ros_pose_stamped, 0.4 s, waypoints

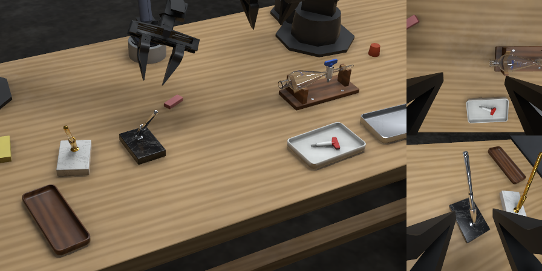R 353 -90 153, 57 -43 -70, -30 -90 31, 40. L 318 184 221, -4 -1 -100, -3 100 -1, 66. Camera 1518 -441 905, -75 30 -60, 36 93 2
right_pose: {position: {x: 0.3529, y: -0.0898, z: 0.1531}, orientation: {x: 0.917, y: -0.093, z: 0.332, w: 0.201}}
right_gripper: {position: 0.0395}
left_pose: {position: {x: 0.3175, y: 0.1839, z: 0.2206}, orientation: {x: 0.015, y: -1.000, z: 0.005, w: 0.019}}
left_gripper: {position: 0.0660}

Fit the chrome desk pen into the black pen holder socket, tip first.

right_pose: {position: {x: 0.3506, y: -0.0878, z: 0.1608}, orientation: {x: 0.917, y: -0.095, z: 0.332, w: 0.201}}
right_gripper: {position: 0.0394}
left_pose: {position: {x: 0.3175, y: 0.1838, z: 0.2206}, orientation: {x: 0.016, y: -1.000, z: 0.006, w: 0.019}}
